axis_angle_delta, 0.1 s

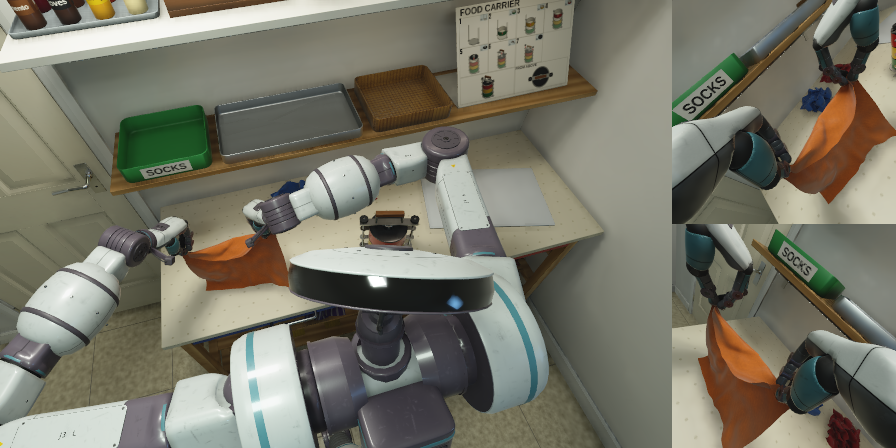R 578 170 1067, 7 -1 -100, 92 39 6, 0, tips 23 51 151, 30 70 154, 6 68 153. L 585 404 1066, 7 0 -100, -88 46 -6, 0, tips 21 -53 151, 29 -68 154, 6 -68 152. Base. Camera -127 113 2036, 56 -14 -81, -27 -96 -2

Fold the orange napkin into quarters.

right position: -0.4 0.1 3.0; rotation: -0.16 -0.23 0.96 0.9; thumb: 0.2 2.0 -0.8; index: -0.1 -1.6 -0.6; middle: 0.0 -0.6 -0.3
left position: -0.9 0.4 3.0; rotation: 0.00 0.00 1.00 1.0; thumb: 0.4 -1.6 -0.7; index: 0.0 1.4 -0.6; middle: -0.1 0.3 -0.2
base: 0.0 0.0 0.0
